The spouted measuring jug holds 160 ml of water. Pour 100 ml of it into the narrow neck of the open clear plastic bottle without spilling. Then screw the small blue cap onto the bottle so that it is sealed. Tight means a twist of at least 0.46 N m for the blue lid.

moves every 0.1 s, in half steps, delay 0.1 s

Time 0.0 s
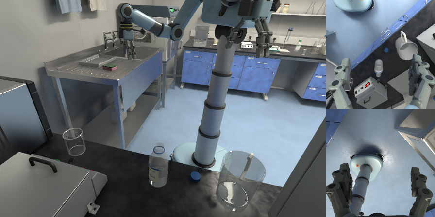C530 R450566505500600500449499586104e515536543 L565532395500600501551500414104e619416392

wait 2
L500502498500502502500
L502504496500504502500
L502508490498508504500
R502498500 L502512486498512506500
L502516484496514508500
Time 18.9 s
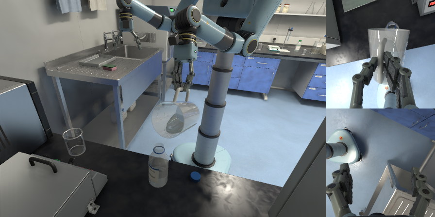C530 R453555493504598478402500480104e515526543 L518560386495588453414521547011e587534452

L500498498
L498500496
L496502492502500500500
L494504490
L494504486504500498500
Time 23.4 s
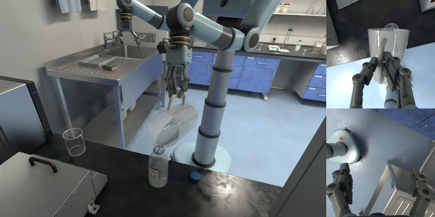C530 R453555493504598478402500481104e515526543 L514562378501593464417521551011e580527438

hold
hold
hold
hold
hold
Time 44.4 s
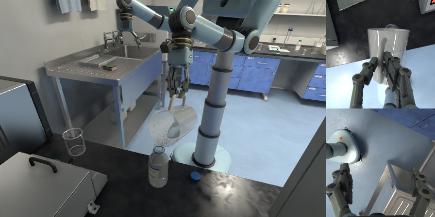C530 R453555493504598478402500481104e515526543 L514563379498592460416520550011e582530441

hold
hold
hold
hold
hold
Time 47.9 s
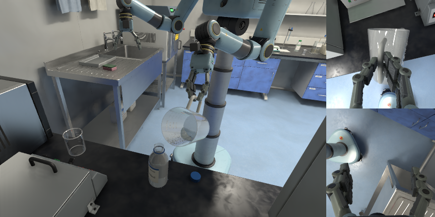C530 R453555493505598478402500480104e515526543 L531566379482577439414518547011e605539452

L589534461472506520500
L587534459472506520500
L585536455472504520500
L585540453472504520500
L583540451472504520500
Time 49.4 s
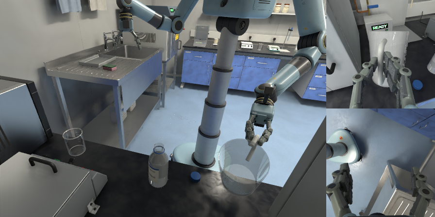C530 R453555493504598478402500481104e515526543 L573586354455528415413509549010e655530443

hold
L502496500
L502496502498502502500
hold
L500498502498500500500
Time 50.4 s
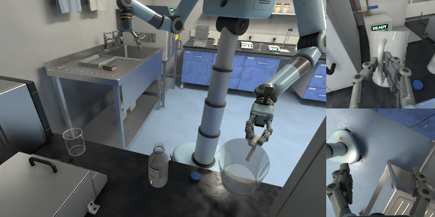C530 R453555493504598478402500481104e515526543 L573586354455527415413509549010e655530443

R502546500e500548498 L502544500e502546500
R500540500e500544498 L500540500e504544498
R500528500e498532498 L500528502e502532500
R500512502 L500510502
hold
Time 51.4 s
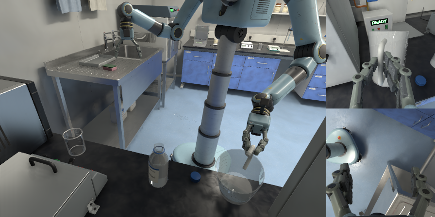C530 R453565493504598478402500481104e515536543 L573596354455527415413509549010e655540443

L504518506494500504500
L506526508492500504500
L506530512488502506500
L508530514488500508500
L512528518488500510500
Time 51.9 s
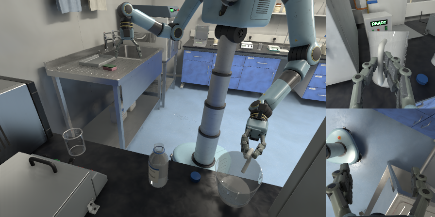C530 R453565493504598478402500481104e515536543 L574601356453519414413510549010e651542446

L514524518488500510500
L514522518486500510500
L514520518486500512500
L514520516486500512500
L514522516486500512500
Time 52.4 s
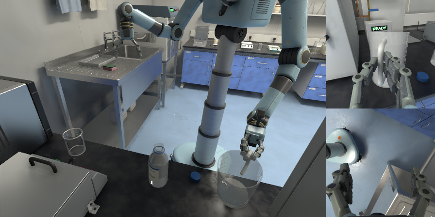C530 R453565493504598478402500481104e515536543 L578608361452502412412506548010e642546449

L514524516488500512500
L512524514490498510500
L510524510494498506500
L508522510496498504500
L508518506
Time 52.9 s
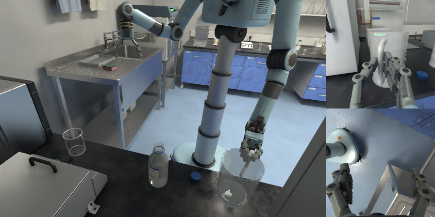C530 R453565493504598478402500481104e515536543 L580613364453490413412503547010e630548446

L506514502500500500527
hold
L500506500
hold
hold
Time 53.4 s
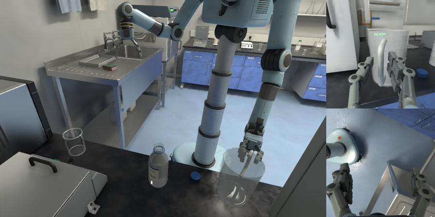C530 R453565493504598478402500481104e515536543 L581615365453489413412503547036e622548443

hold
hold
hold
hold
L506498508500500500506
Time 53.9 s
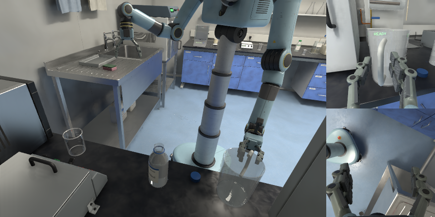C530 R453565493504598478402500481104e515536543 L581615365453489413412503547038e622548443

L512496518
L519494536
L523490548500498504514
L521486550502492512500
L513482542502484522500
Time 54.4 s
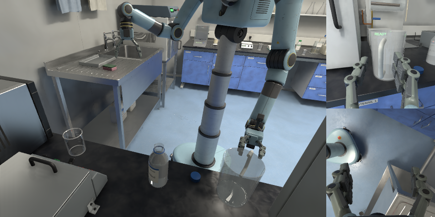C530 R453565493504598478402500480104e515536543 L586614374455488411411500545058e633549452

L498480524502474534500
L484482508501466544500
L472480494503460552500
L470480490503458554500
L470480490503458556500
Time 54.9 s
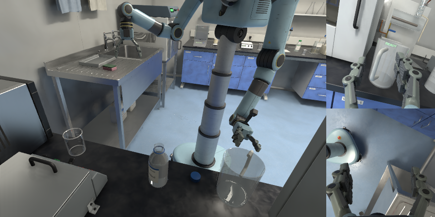C530 R453565493504598478402500481104e515536543 L583609376484481403408468521058e623550456

L470480492505458558500
L468482492507460558500
L468482492507460558500
L468484492507460558500
L468484492507460558500
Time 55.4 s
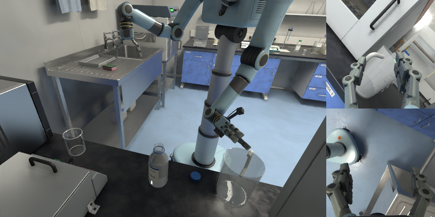C530 R453565493504598478402500481104e515536543 L575605374527489404433426490058e604549454

L466484494509460558500
L466484494511462556500
L466486494513462556500
L464486493513462558500
L462486493515464558500
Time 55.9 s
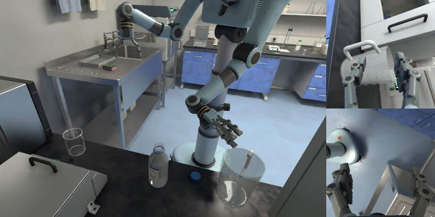C530 R453565493504598478402500481104e515536543 L566601372557524422491407465058e592545450

L462488495517464556500
L462488495519464556500
L460486493521466556500
L458486493523468556500
L458486493527468556500
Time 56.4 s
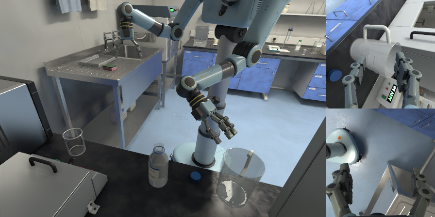C530 R453565493504598478402500481104e515536543 L556598371557561444542421456058e590544445

L456486495529470556500
L454484493531474556500
L454484495535476555500
L452482493537478555500
L456484495537482549500
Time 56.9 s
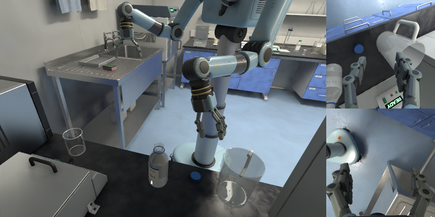C530 R453565493504598478402500481104e515536543 L543594370524595480584470455058e594539428

L462486495533486542500
L472488496524492532500
L484492498516494520500
L494496500508498510500
hold
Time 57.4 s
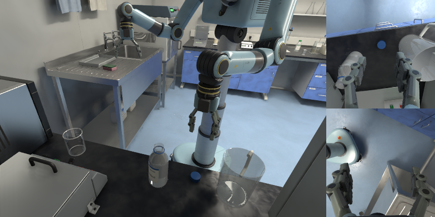C530 R453565493504598478402500481104e515536543 L536591370500600500591500458058e598536419

L502500498
hold
L502502500
R500506500e500508498 L502508500e500508500
R500520500e500520498 L502520502e500520500
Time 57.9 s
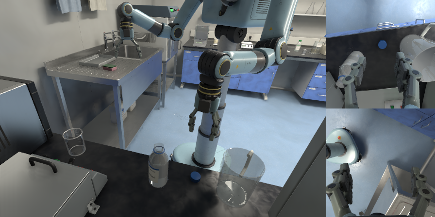C530 R453565493504598478402500481104e515536543 L536592370500600500591500458058e599536419

R502536500e502536500 L500534500e500534500
R502546500e502544500 L500546500e498542500
R500554500e502548500 L500554500e498546500
R500552500e502546500 L500552502e498546500
R500546502e502546500 L500546502e500544500
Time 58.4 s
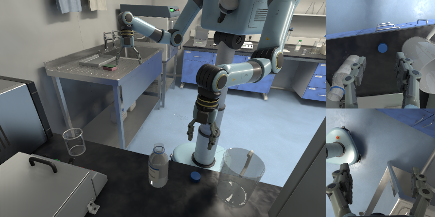C530 R453576493505598478402500481104e516544543 L536602370500600500591500458058e598544419

R500542502e500544500 L502542500e500544500
R500542502e500544500 L502542500e500544498
R502542500e500544498 L502542500e500544498
R502542500e500544498 L500542500e500544498
R500542500e500544498 L500542500e500544498
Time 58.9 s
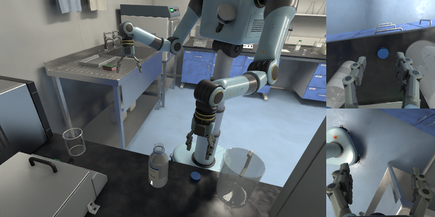C530 R453587493504598478402500480104e516556543 L536614370500600500591500458058e599555419

R500542500e500544498 L500542500e500544498
R500540500e500544498 L500540500e500544498
R502532500e498544498 L500532500e502544498
R500518502e498530498 L500518500e502532496
hold
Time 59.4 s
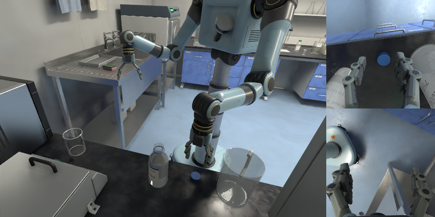C530 R453597493504598478402500481104e516567543 L536624370500600500591500458058e599567419

hold
R502500500 L502500502
hold
hold
L500506496500498500496
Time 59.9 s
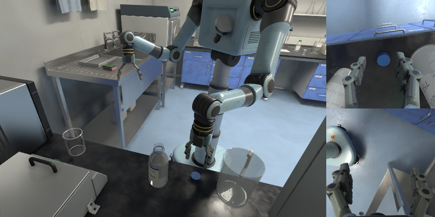C530 R453597493504598478402500481104e515568543 L536624370500600500591500458058e599568419

L500514490
L500528482
L498538474
L498544472
L498544476
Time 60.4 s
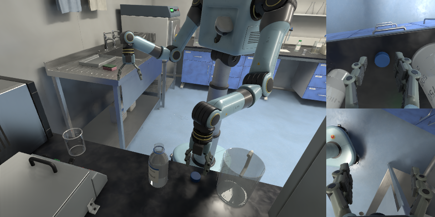C530 R453597493504598478402500481104e515568543 L536630365500600500591500459054e597567417

L500538486
L500530494
L500520498
L500512498
hold
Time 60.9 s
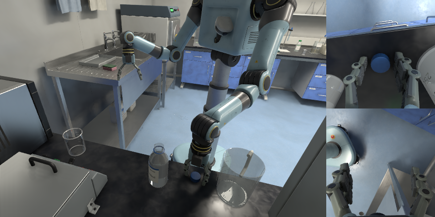C530 R453597493504598478402500481104e515568543 L536639363500600500591500459054e592564416

hold
L500500500500500500500
L500500500500500500460
L500500500500500500460
L500500500500500500460
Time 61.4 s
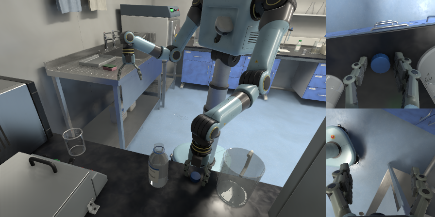C530 R453597493504598478402500481104e515568543 L535639362500600500591500459051e592564416

L502502500500500500460
L502502500500500500463
hold
hold
hold
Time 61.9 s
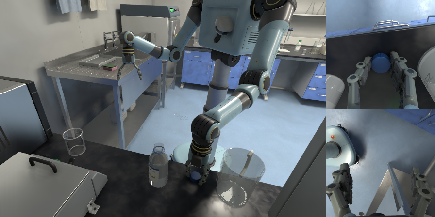C530 R453597493504598478402500481104e515568543 L535639362499600500591501459036e592564416

L504492500
L506480500
L504460500500498500500
L498442500
L488424500500494500500
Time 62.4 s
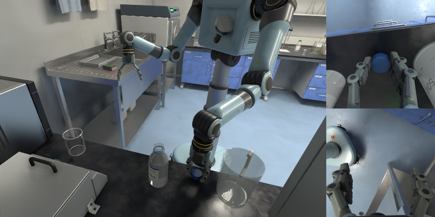C530 R453597493505598478402500480104e515568543 L536633362500600500591500460036e594565416

L478412498502492498500
L468404496502490498500
L460402495500488500500
L456402495500488500500
L456404495500488500500
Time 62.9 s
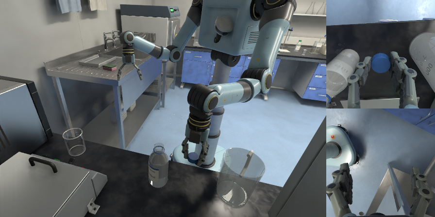C530 R453597493504598478402500481104e515568543 L528608362500600500595500468036e589560412

L452408495502488500500
L448422497500486500500
L438444495500488500500
L428468495500488500500
L424490493500490500500
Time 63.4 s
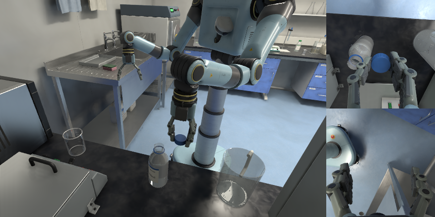C530 R453597493504598478402500481104e515568543 L514591360500600501598500479036e574548410

L426504493498490500500
L444508495
L464506497498496502500
L484504500
hold
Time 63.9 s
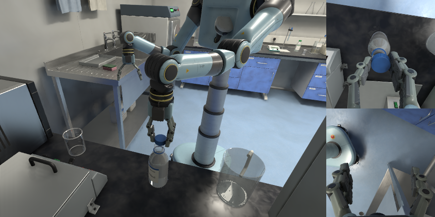C530 R453597493504598478402500481104e515568543 L501593359500600501599500484036e562535410

hold
hold
hold
hold
hold
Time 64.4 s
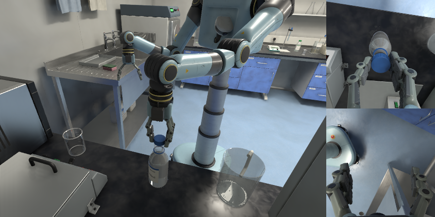C530 R453597493504598478402500481104e515568543 L501593359500600501599500484036e562536410

hold
E491492
E468469
E435437
E407410
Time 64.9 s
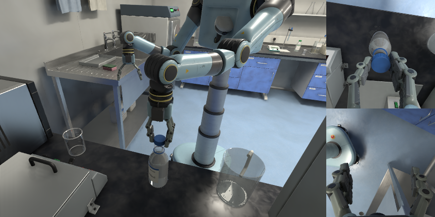C530 R453597493504598478402500481104e515568543 L501593359500600501599500484036e562536410

L500500500 E396399
E406409
E436438
hold
hold
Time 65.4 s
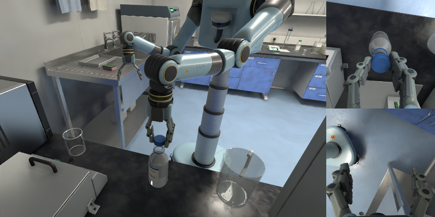C530 R453597493504598478402500481104e515568543 L501593359500600501599500484036e562535410

hold
hold
hold
hold
L500502500
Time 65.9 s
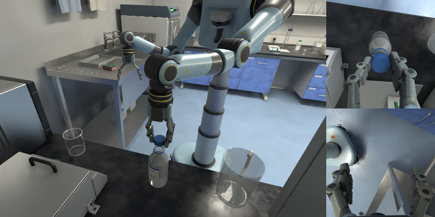C530 R453597493504598478402500481104e515568543 L501593359500600501599500484036e562535410

L500508500
L500510500498500501500
L500510500
L500508500
L500508500
